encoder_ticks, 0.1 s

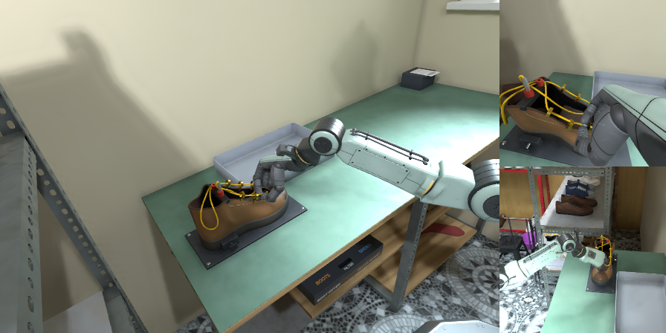R joints -5 13 97 -2 -67 51, 710 90 93, 24 45 -86, 83 -56 -6, 0, tips 22 43 129, 25 65 131, 8 53 78, -13 50 70. Torso joints 674. Base. Camera 352 628 622, 48 -68 -55, -85 -50 -13
1989,2201,3154,2022,1287,2626,0,22,43,129,25,65,131,8,53,78,-13,50,70,674,0,0,2048

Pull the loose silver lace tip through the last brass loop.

1991,2200,3154,2022,1289,2623,0,23,47,127,26,61,129,8,53,78,-13,50,70,674,0,0,2048
